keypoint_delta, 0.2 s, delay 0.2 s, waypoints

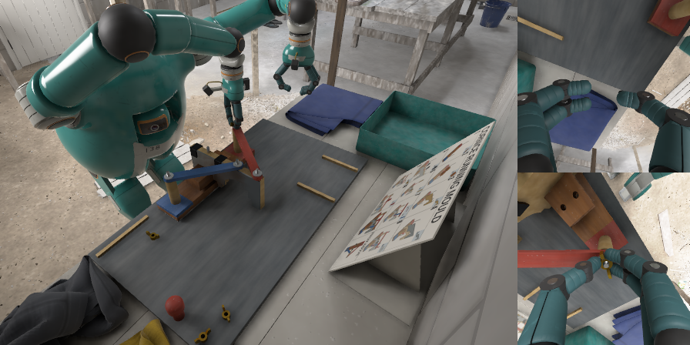R -78 537 812, -1 100 0, -33 0 94, 6, tips 0 -11 146, 12 9 146, -12 14 147. L 104 482 888, -1 100 -1, -96 -1 28, 28, tips 0 24 129, 12 -22 131, -12 -22 131. Base. Camera 686, -1 67 74, 100 2 0

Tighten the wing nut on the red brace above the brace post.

R502500501504500491496500510t500494499i500505500m500507500 L500500501496500500505500498t500499500i500500499m500501499 B500500500
